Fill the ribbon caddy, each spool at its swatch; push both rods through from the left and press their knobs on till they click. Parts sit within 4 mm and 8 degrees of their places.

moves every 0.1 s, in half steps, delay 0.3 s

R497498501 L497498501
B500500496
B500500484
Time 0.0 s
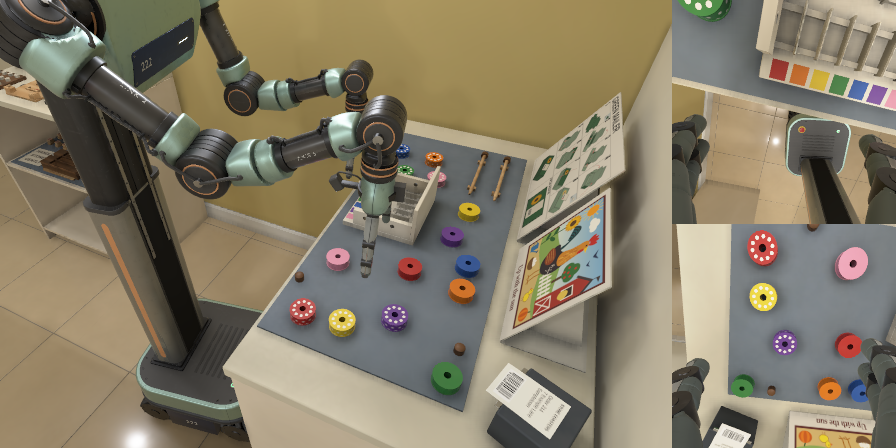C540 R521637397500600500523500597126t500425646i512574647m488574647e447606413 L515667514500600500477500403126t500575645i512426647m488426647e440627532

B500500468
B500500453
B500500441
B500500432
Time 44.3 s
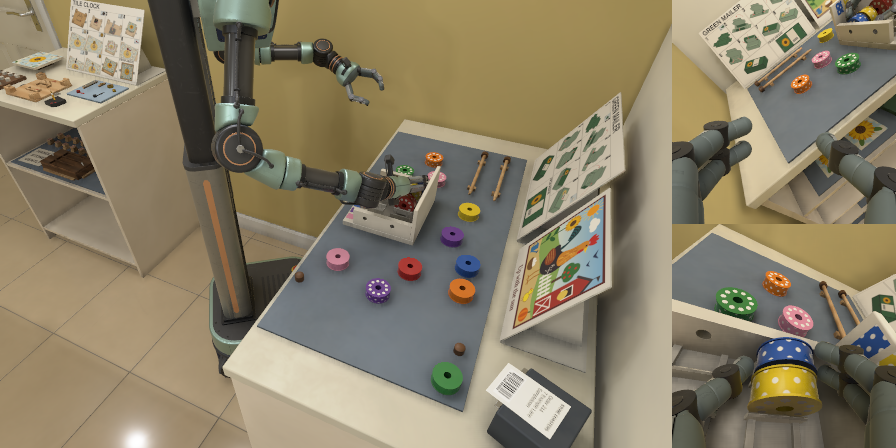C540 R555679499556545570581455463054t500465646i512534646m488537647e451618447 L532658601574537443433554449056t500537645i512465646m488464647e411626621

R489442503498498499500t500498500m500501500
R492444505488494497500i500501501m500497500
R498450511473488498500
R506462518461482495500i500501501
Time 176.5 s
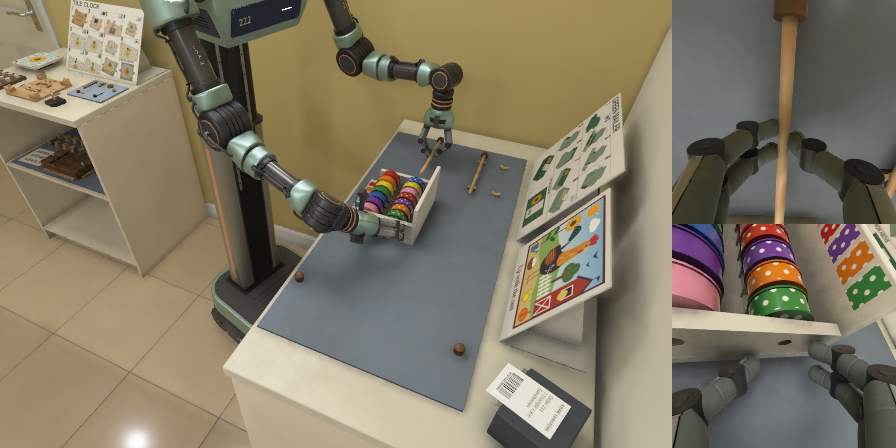C540 R536684454568562539572451451041t500471645i512528646m488529647e437623479 L577680543498600495591500459004t500510644i512490646m488490646e516625597

L490498482
Rt500499501 L490498482
L490498482
L491498485
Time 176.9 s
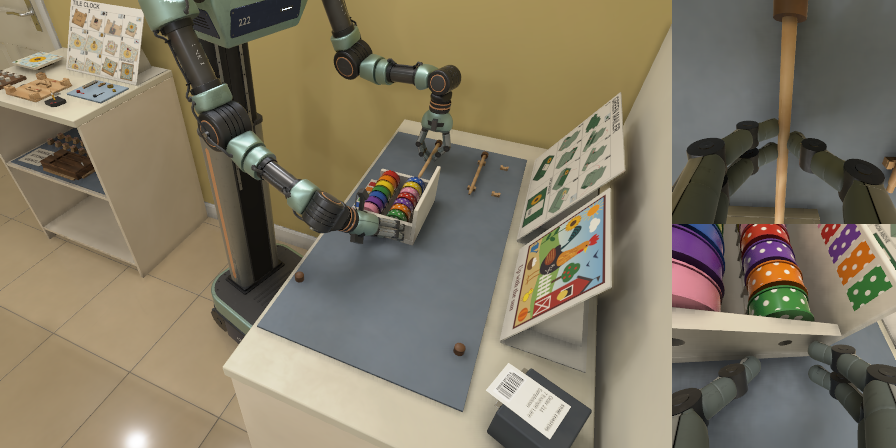C540 R536684454568562539572451452041t500471645i512528646m488529647e437623480 L574680538498600495591500459004t500510644i512490646m488490646e514626592

L491498485
Rt500498500 L488498478
L486496473
L485496474
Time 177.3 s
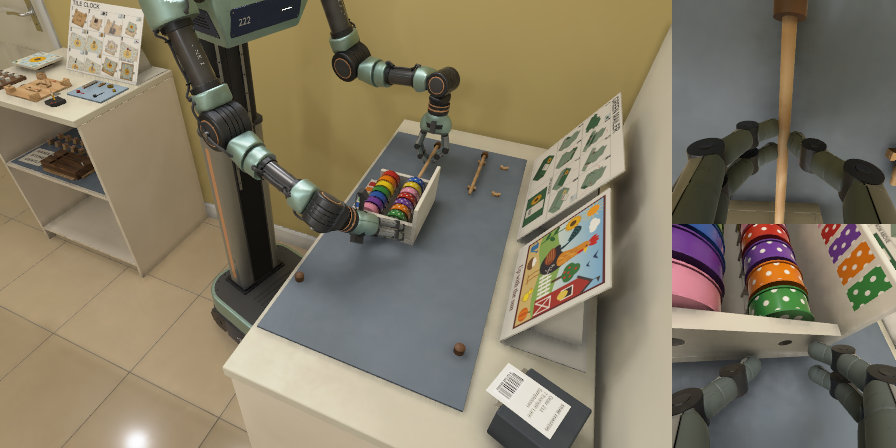C540 R536684454568562539572451452041t500471646i512528646m488529647e437623480 L573680536498600495591500459004t500510644i512490646m488490646e513627589

L491496485
Lt500484491i500511495m500513494
Lt500506505i500495504m500496504
Lt500505505i500497504m500498504
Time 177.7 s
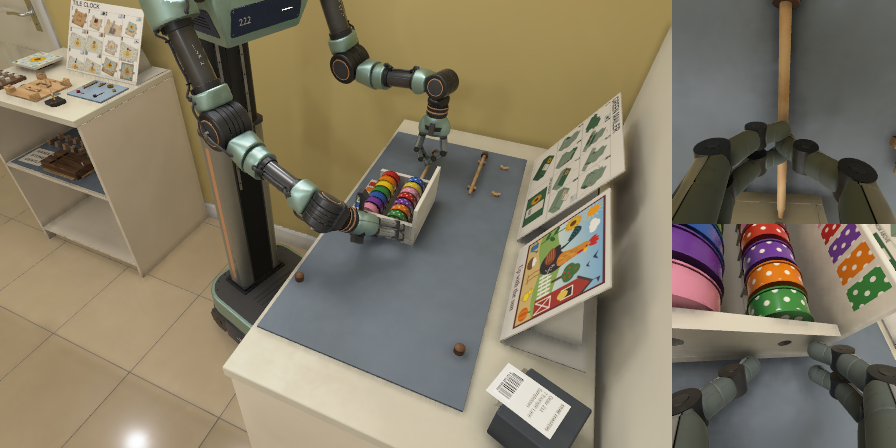C540 R536684454568562539572451452041t500470645i512528646m488529647e437623480 L571680532498600495591500459000t500502641i512498642m488498643e511627586

Lt500503504i500499503
Lt500498500i500501500m500502499
R499498502500500500500 Lt500486493i500511495m500512494
Lt500479488i500517492m500518491
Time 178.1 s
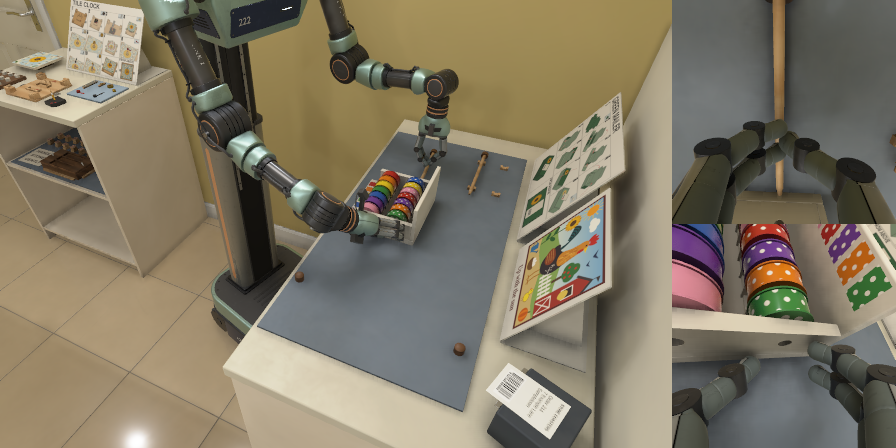C540 R536684454568562539572451452041t500471645i512528646m488529647e437623480 L571680532498600495591500459000t500505645i512494646m488495646e511627586

Lt500476484i500519489m500520489
Lt500479486i500517491m500518490
Rt500498501 Lt500485490i500512493m500513493
Lt500486491i500511494
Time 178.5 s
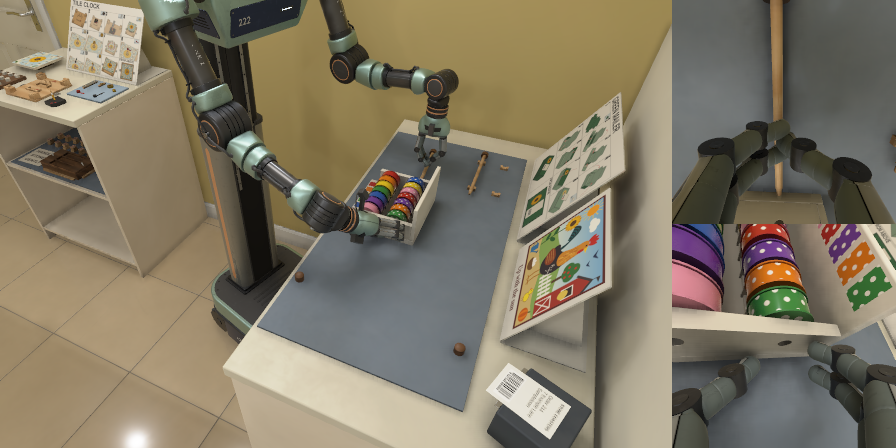C540 R536684454568562539572451452041t500471645i512528646m488529647e437623480 L571680532498600495591500459000t500502644i512497645m488498645e511627586

Lt500491494i500507496m500508496
Lt500496497i500503499m500504498
Lt500502500i500498501m500499500
Lt500502500i500498501m500498500
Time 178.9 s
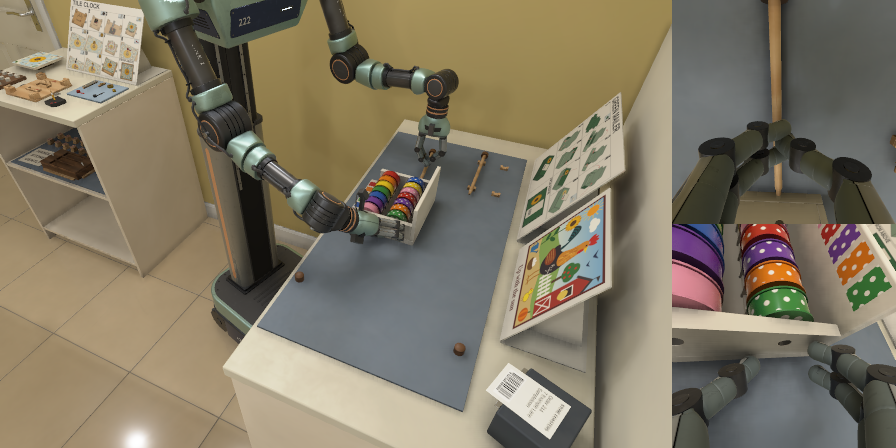C540 R536684454568562539572451452041t500470646i512528646m488529647e437623480 L571680532498600495591500459000t500501643i512498645m488498645e511627586

Rt500498500 Li500498501
L499492506t500502500i500497500m500498500
L501478517504496498500t500509501i500491501m500492501
L504472535507494497500t500517502i500485502m500484502
